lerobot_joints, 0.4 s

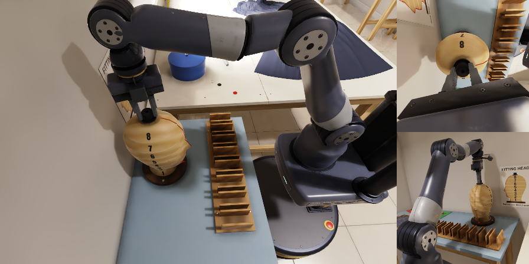R joints -1 43 35 0 102 75, 621 12 267, 0 0 -100, -96 -27 0, 29. Torso joints 371. Base. Camera 489 367 627, 0 -62 -79, -100 4 -3
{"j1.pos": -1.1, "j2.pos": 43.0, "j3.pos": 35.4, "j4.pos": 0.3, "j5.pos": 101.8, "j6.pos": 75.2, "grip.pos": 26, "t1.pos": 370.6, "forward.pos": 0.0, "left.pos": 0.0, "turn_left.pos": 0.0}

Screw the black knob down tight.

{"j1.pos": -1.1, "j2.pos": 43.3, "j3.pos": 34.9, "j4.pos": 0.0, "j5.pos": 102.4, "j6.pos": 122.3, "grip.pos": 18, "t1.pos": 370.7, "forward.pos": 0.0, "left.pos": 0.0, "turn_left.pos": 0.0}
